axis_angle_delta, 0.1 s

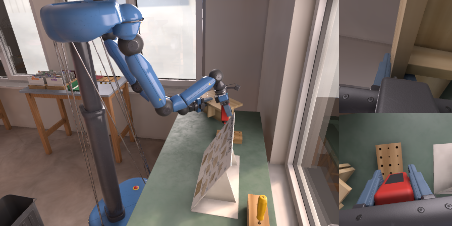R 566 -316 998, 28 -20 -94, -57 -82 0, 46. L 646 -17 932, 100 8 0, 0 0 -100, 19. Base. Camera -248 -1307 1648, 37 81 -46, 90 -44 -6

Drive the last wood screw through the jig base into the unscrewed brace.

right position: 0.0 0.1 0.4; rotation: -0.29 0.96 0.01 0.2; gripper: 3.6
left position: 0.0 0.1 0.0; rotation: -0.71 -0.52 0.47 0.3; gripper: 0.0
base: 0.0 0.0 0.0
